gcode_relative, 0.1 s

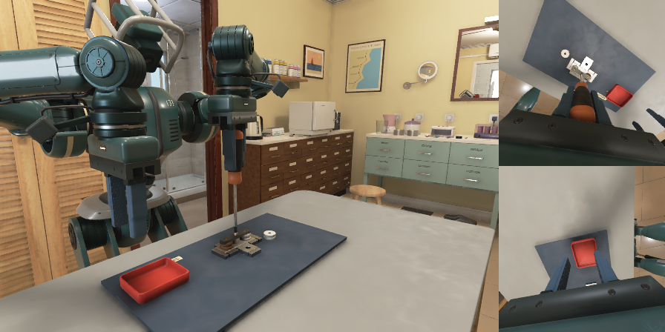R 516 -264 123, 0 0 -100, -100 -1 0, 45. L 513 -53 179, 1 0 -100, 34 -94 1, 29. Base. Camera 905 -434 279, -67 72 -19, 73 68 0

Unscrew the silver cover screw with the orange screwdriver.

T2 G91 G1 X-0.2 Y1.0 Z0.0 A-0.3 B-0.1 C13.1 S0.0
